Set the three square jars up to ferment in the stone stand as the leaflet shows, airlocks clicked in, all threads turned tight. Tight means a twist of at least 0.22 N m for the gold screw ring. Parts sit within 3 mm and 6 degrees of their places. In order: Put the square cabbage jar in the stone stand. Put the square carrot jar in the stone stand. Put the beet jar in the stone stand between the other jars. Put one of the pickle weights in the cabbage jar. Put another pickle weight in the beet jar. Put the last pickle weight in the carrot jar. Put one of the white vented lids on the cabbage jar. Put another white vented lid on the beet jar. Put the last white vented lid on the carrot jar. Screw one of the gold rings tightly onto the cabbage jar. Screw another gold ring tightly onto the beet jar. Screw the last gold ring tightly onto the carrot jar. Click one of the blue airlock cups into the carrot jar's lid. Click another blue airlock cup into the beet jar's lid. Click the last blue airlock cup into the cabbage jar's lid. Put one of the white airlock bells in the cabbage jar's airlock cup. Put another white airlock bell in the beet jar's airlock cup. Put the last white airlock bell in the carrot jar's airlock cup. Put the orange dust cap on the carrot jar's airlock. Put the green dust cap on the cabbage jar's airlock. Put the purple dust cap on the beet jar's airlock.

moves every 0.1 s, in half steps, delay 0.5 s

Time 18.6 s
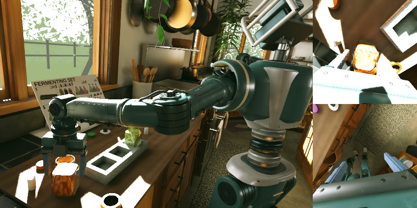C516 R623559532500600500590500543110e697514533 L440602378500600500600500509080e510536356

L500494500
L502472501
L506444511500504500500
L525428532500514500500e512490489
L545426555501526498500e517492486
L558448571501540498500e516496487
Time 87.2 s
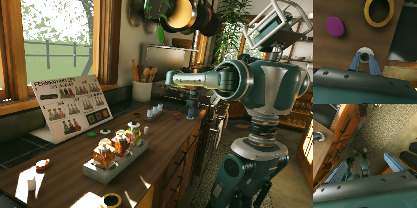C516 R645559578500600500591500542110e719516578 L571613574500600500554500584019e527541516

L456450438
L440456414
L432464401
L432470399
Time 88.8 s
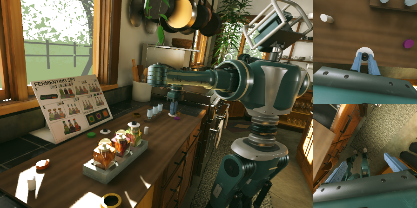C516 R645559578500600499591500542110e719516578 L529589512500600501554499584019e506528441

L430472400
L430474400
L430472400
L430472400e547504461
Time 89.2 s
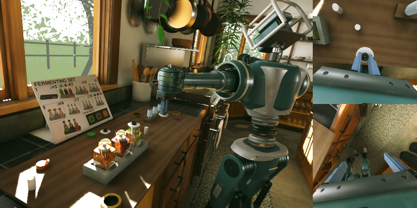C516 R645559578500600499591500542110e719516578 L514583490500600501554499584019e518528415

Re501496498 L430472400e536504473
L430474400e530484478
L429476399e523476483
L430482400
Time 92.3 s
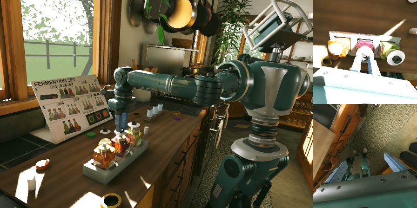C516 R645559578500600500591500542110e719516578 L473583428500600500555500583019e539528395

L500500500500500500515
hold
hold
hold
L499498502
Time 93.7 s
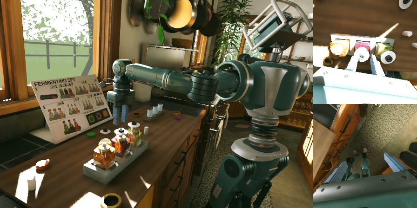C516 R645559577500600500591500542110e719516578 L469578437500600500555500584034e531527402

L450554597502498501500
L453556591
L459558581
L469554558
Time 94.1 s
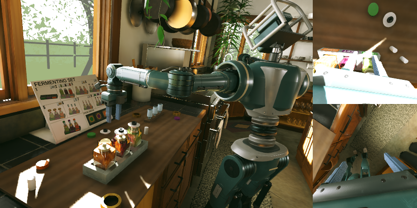C516 R645559577500600500591500543110e719516578 L457587459500600499555500584046e516528418

L480546536
L490528515
L497510503
hold
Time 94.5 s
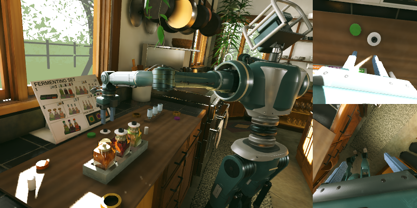C516 R645559578500600500591500542110e719516578 L447599479500600500554500584046e506530440

hold
hold
hold
hold
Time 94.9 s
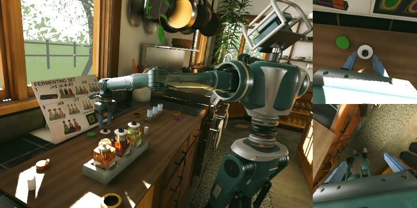C516 R645559578500600500591500542110e719516578 L443607486500600500554500584046e504533448

L503514500
L504528501
L503532500
L501524498500500500465
L500512500
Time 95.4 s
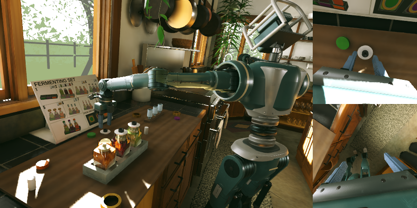C516 R645559578500600500591500542110e719516578 L443607486500600500554500584046e504533447

hold
hold
L500500500
hold
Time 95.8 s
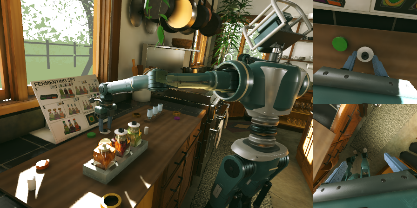C516 R645559578500600500591500542110e719516578 L444613486500600500554500584040e504534449

L501496498
L501472493
L503442481
L511424454
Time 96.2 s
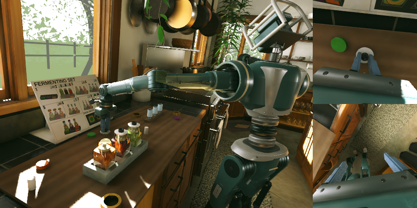C516 R645559578500600500591500542110e719516578 L444613486500600500554500584020e504534449

L517422428
L522432408
L521442399
L522450395e541496419
Re499504502 L525452395498502499500e544502427
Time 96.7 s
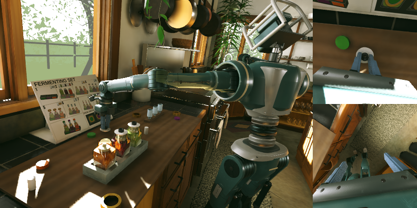C516 R645559578500600500591500542110e719516578 L444605483499600500554500584020e506531441

L523454393e546504431
L522456395
L523456393
L523454393
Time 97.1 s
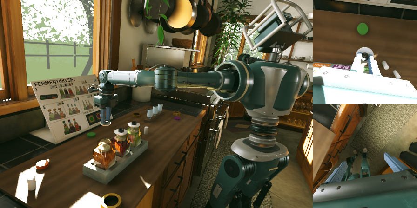C516 R645559578500600500591500542110e719516578 L449590463499600500554500584020e514528422

L525456392
L525464392e540500463
L522488398
L519514411
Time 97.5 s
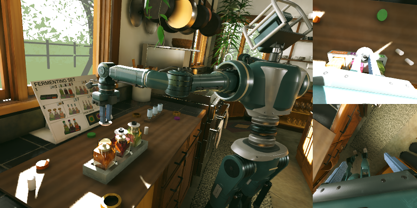C516 R645559578500600500591500542110e719517578 L454580440499600500555500584020e524528408

L511532441
L505540473
L501528493
hold
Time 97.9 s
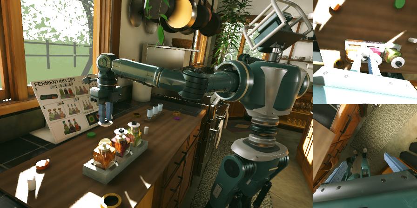C516 R645559578500600500591500542110e719516578 L460572416499600500555500584020e533527400

L500500500
hold
hold
hold
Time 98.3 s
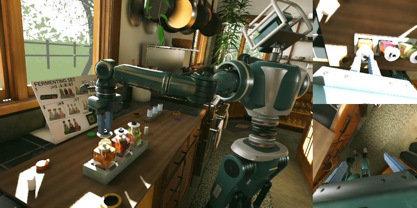C516 R645559578500600500591500542110e719517578 L462579406500600500555500584020e536528397

hold
L500502500
L500506500
L500510500501500498500
L500510500
L500510500
L500512500
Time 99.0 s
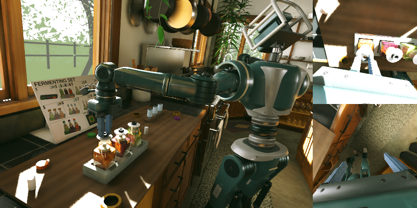C516 R645559578500600500591500542110e719517578 L462579405500600500555501584020e536528397

L500512500
L500512500e503514500
L500512500e500514500
L498514499e500502500
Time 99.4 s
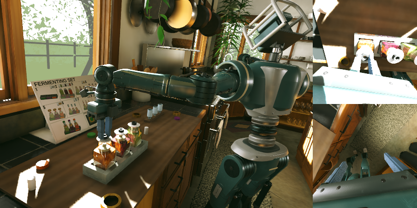C516 R645559578500600500591500542110e719517578 L462581405500600500555500584020e536528398

L498502499
hold
hold
hold
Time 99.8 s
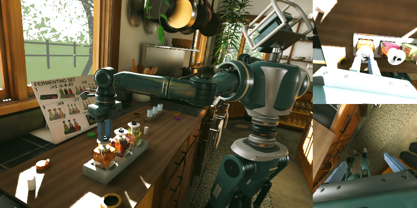C516 R645559578500600500591500542110e719517578 L462584406500600500555500584020e536530398

hold
hold
L498502499500500500513
hold
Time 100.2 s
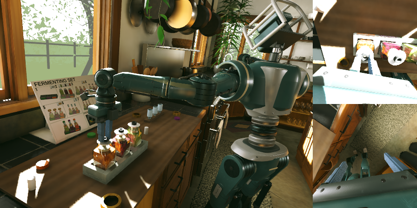C516 R645559578500600500591500542110e719517578 L462584406500600500555500584020e536530398

L498500499
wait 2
L501476508
L502448523499498502500e500492500
L507452559499494502500
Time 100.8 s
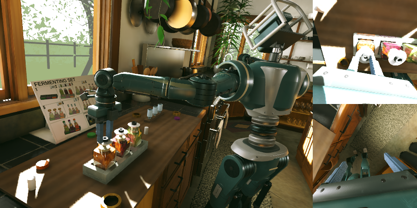C516 R645559578500600500591500542110e719517578 L462584405500600500555499584033e536530398

L512474600500488500500
L513498622500484500500
L513516625500482500540e472504521
L513524625501482498540e467508527
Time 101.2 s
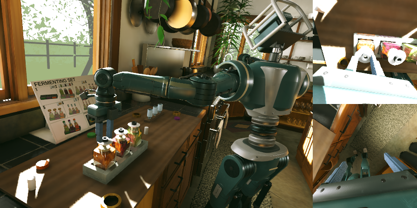C516 R645559577500600500591500542110e719517578 L462580407500600500555500584033e536529398

Re500500500 L513524625501480498540e460508534
L515524624500480500535e456500541
L513526625502478501500e454498547
L515526624503478500500e453498555
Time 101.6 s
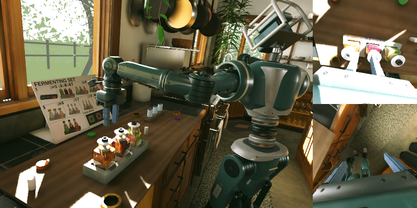C516 R645559578500600500591500542110e719517578 L464576428499600499546501589034e532528400

L515524624501478498500e451500563
L513524625500476500500
L513526625502476501500
L515524624502478501500
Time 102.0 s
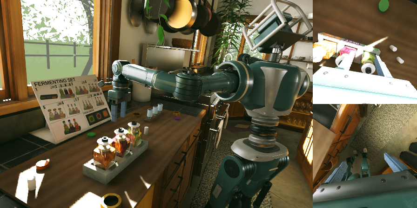C516 R645559578500600500591500543110e719517578 L467581455499600499533501594069e523528409

L515524624500478500500
L512524624500478500500
L513524625502478501500e471504604
L513524622502478501500e479500606
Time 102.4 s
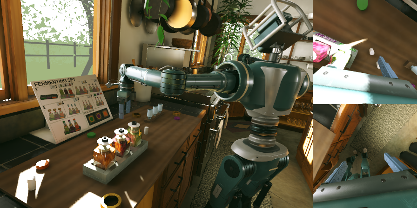C516 R645559578500600500591500542110e719517578 L470587483500600499516501599082e512528425

L513524625502480501500
L515524624502482501500
L515526624502482501500
L512530618500484500500
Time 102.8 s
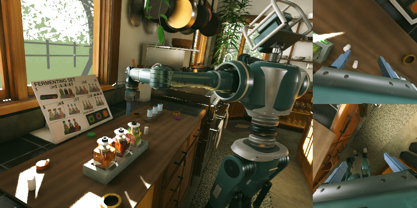C516 R645559578500600500591500542110e719517578 L473592510500600499499501600082e504529446

L511534610500486500500
L510538583502490501500
L507540551
L500528521502498501500
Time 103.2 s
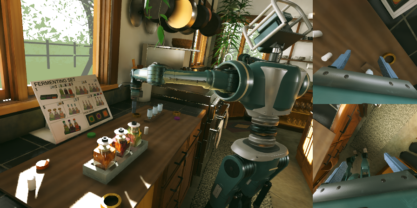C516 R645559578500600500591500542110e719517578 L475598537500600500484500599082e504531472

L498510506
hold
L500500500
hold
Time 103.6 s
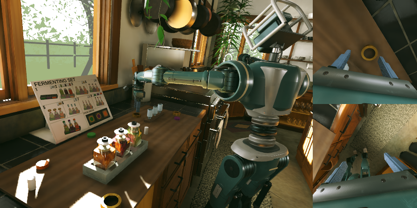C516 R645559578500600500591500542110e719517578 L478605558500600499475501597082e510537493

hold
hold
L497516500
L497532500
L500536500
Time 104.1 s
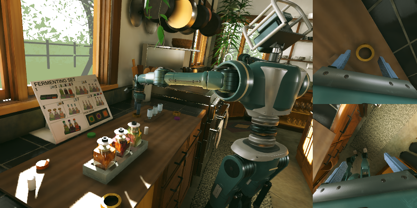C516 R645559578500600500591500543110e719517578 L478608560500600500474500597082e511537494

L500528500500500500468
L500516500
hold
hold
hold
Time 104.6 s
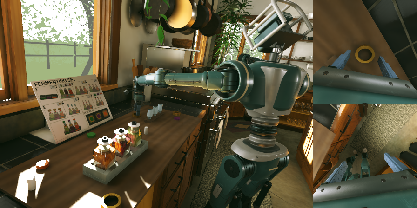C516 R645559578500600500591500542110e719517578 L477612559500600500474500597082e512540496

hold
L500494497
L500474482500496500500
L501452459500488500500
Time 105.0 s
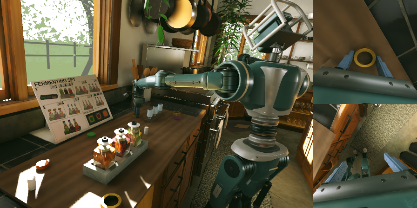C516 R645559578500600500591500542110e719517578 L477615560500600500474500597058e512541496

L503442426501478498500
L504446398500468497500
L506452383498458499500
L505456380498452499500
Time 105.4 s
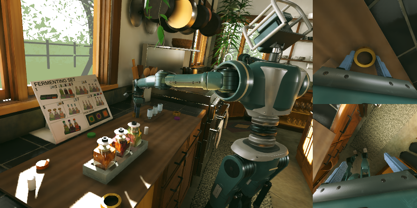C516 R645559578500600500591500542110e719517578 L478614559500600500474500597058e511540494

L505460380500450497500
L505460380500448497500
L505458380498446499500
L504458379498444499500
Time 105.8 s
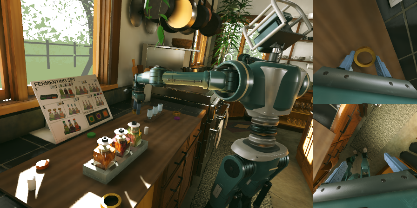C516 R645559578500600500591500543110e719517578 L478602541499600500456499590058e503532469

L504460379498442499500
L505460380498442499500
Re500498500 L505458380498446499500e552504403
L504458379498446499500e558512408
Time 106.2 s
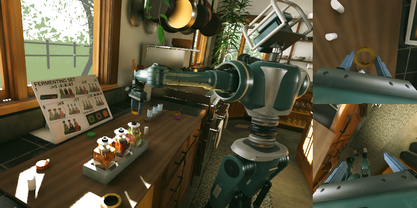C516 R645559578500600500591500542110e719517578 L480593516499600501426499567058e505529443

L504460379501448498500
L505464378498452499500
L504476382498458499500
L505492393498466499500e564510444
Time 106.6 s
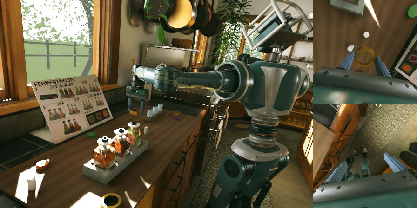C516 R645559578500600500591500542110e719517578 L481584490499600500405499531058e515528420

L503514423500476500500
L500532457500488500500
L500526482
hold
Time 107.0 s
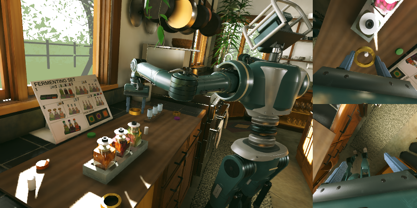C516 R645559578500600500591500542110e719516578 L483576464500600500400500494058e529530403

hold
hold
hold
hold
